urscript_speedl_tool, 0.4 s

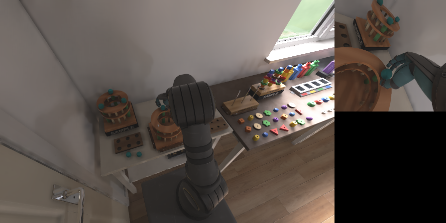R -25 573 517, 1 100 0, -78 1 63, 38, tips 13 14 104, 20 64 105, 5 65 106. Base. Camera 743, 0 76 64, 100 0 0

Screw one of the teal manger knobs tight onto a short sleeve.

speedl(in_tool([0.000, 0.001, 0.001, 0.00, 0.00, -2.06]), a=5)
rq_move(135)
set_thumb([0.000, 0.000, 0.000])
set_index([0.000, 0.000, 0.000])
set_middle([0.000, 0.000, 0.000])
set_base([0.000, 0.000, 0.000])
